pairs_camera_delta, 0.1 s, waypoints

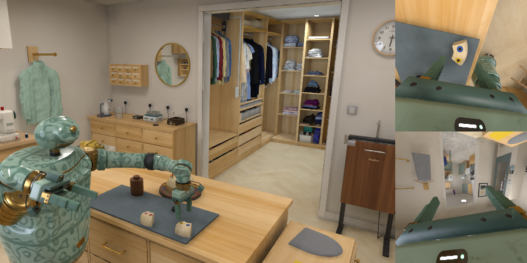R -305 184 830, 95 31 -3, 4 -2 100, 110. L -64 370 1409, 0 97 23, -56 20 -80, 71. Base. Camera 1671, 1 -97 -23

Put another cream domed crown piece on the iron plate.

R: position x=-1 y=+0 z=+0 rotation rx=+0.1 ry=+0.0 rz=-0.1 | L: position x=+2 y=+27 z=+7 rotation rx=-0.1 ry=+0.4 rz=+0.4 | base forward=+0 left=+0 turn_left=+0.0
